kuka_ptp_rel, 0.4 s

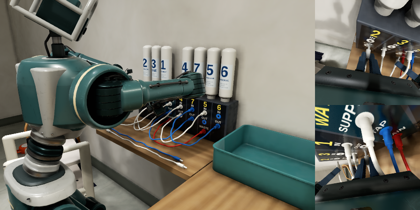R joints 90 16 -112 90 -142 29 -52, 563 90 871, 56 58 -59, -1 -71 -70, 12. L joints 113 53 -123 109 -115 49 -110, 560 241 924, 60 -7 -80, 0 -100 9, 12. Torso joints 335. Base. Camera -291 -739 1273, 69 66 -29, 69 -73 -1

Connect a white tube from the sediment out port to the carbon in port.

R: PTP_REL {A1 3.91, A2 -2.63, A3 -4.73, A4 -4.88, A5 11.10, A6 -6.71, A7 -5.92}
R: GRIP(0.0)
L: PTP_REL {A1 -0.01, A2 -0.03, A3 0.00, A4 -0.12, A5 0.13, A6 -0.06, A7 -0.13}
L: GRIP(0.0)
